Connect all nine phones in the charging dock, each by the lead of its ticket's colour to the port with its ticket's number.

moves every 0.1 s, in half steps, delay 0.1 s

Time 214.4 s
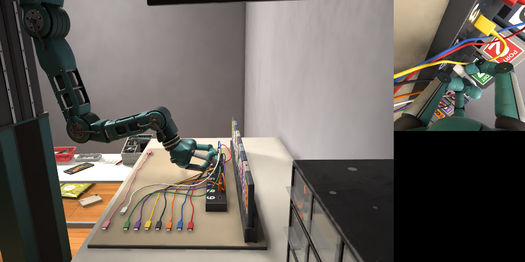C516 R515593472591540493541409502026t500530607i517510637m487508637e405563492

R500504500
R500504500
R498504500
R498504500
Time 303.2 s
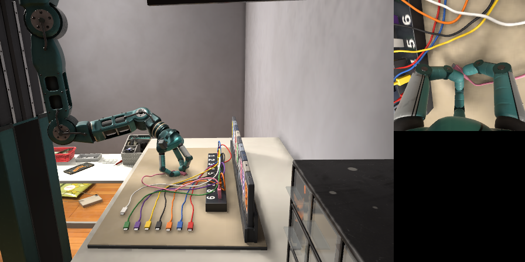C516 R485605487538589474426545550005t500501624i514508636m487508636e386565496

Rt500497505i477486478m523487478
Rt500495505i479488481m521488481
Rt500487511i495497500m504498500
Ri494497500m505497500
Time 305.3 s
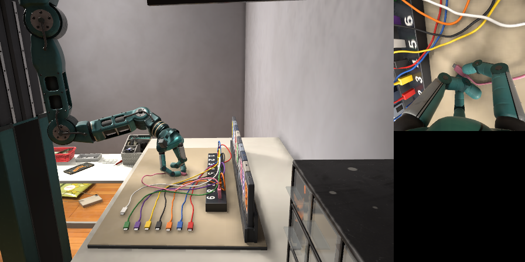C516 R485604486538589474426546550023t500529607i513508640m487508640e386565496

Rt500499501i501501500m499501500
R500494500t500498502i502501500m498501500
R500492500t500497502i503502500m497502500
R500492500t500482514i504502499m496502499
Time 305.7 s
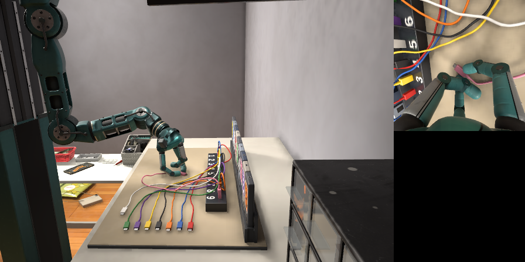C516 R485603486538589474427546550024t500529607i514508640m486508640e386565496

R500494500t500468522i507504497m493504497
R500494500t500465521
Rt500471515i503502498m497502498
Rt500481508i499500499m501500499
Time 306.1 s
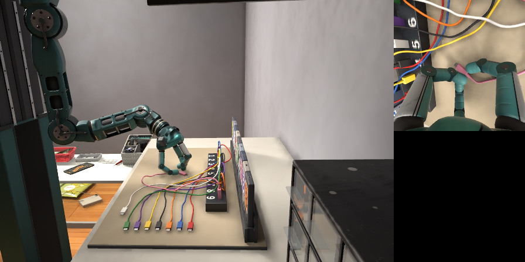C516 R485602486538589474427546550014t500500628i520512637m480512637e387565496

R500502500t500489505i497498500m503498500
R500508500t500494502
R500514500i498499500m502499500
R500516500
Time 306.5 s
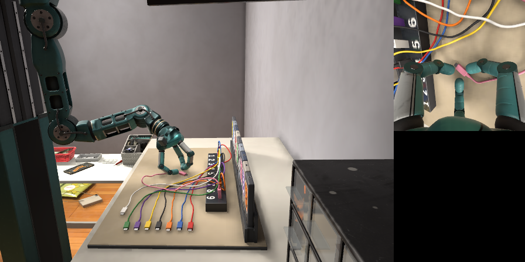C516 R485602486538589474427546550025t500481636i519511637m481511637e386565496

R500514500
hold
hold
Rt500502500i498499500m502499500
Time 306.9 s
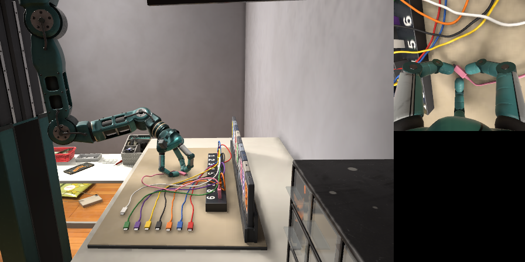C516 R486604486538589474427546550024t500480636i518510636m482510636e386565496

Rt500508500i496498500m504498500
Rt500504500
Rt500504500i496498500m504498500
Rt500503500i496498500m504498500
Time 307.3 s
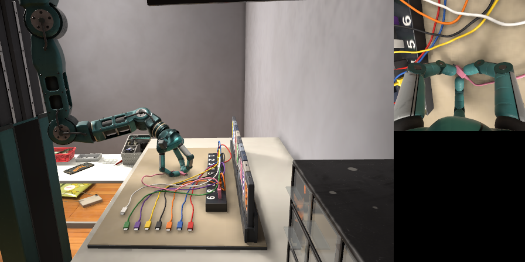C516 R485605486538589474427546550016t500485636i515509636m485508636e386565496

Ri496498500m504498500
Rt500500499i498499499m502499499
Rt500505495i490494492m510494492
Rt500512490i481489483m519489483
Rt500516487i475486475m525486475
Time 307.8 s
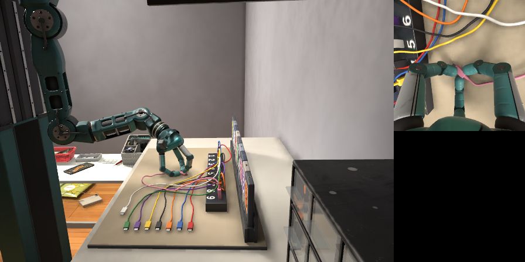C516 R485605486538589474427546550012t500488635i514508637m486508637e386565496

Rt500511492
Rt500504498
Rt500497504i477487478m523487478
Rt500495505i479488481m521488481
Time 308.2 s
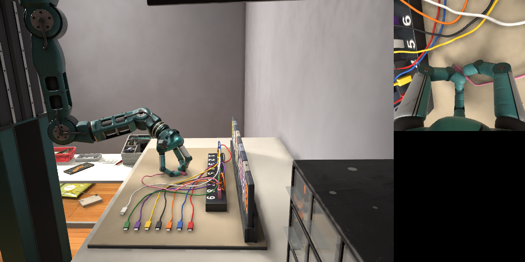C516 R485605486538589474427546550006t500503624i514508636m486508636e386565496

Rt500494505i481489484m518489484
Ri483490486m517490486
Rm516491486
Rt500513495m517490486
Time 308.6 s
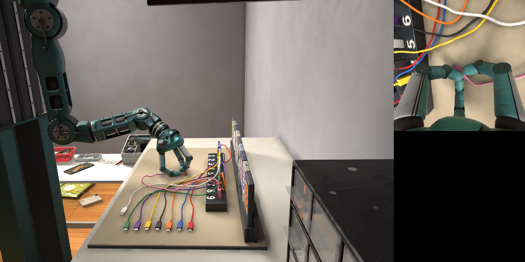C516 R485605486538589474427546550007t500497629i514508637m486508637e386565496

Rt500517493
Rt500517492
Rt500517488
Rt500516485
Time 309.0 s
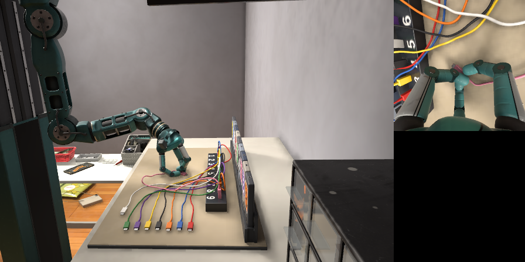C516 R485605486538589474427546550012t500512623i514508637m486508637e386565496

Rt500513486
hold
hold
hold
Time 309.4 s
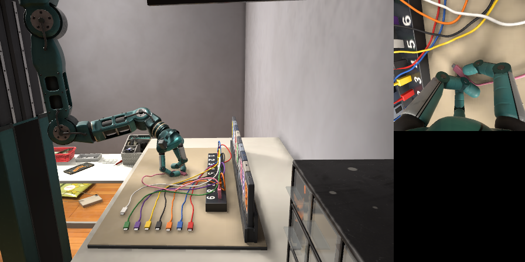C516 R485605486538589474427546550023t500528608i514508637m486508637e386565496

hold
R500488498
R500470498
R502458500
R502458502
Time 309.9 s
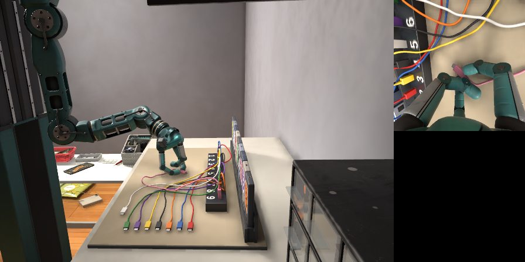C516 R485602486537589474427546550024t500529606i514508637m486508637e386565496

R500472500
hold
hold
hold
